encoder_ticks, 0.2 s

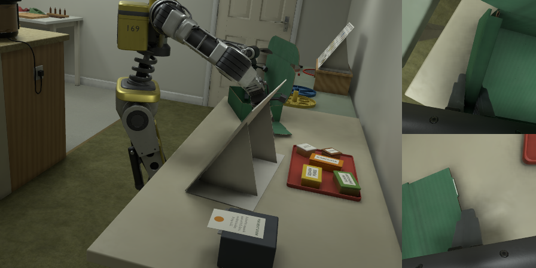R joints 64 53 -98 107 37 -55 82, 468 -222 16, 47 4 -88, -11 -99 -10, 0. L joints 54 38 -65 84 62 -87 38, 486 222 39, 1 0 -100, -2 -100 0, 12. Torso joints 452. Base. Camera -93 -1608 542, 19 92 -36, 98 -16 10
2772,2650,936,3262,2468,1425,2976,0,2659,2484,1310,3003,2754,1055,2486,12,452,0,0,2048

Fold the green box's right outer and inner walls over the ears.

2786,2672,941,3240,2583,1503,2889,0,2654,2481,1308,2992,2755,1061,2482,3,452,0,0,2048
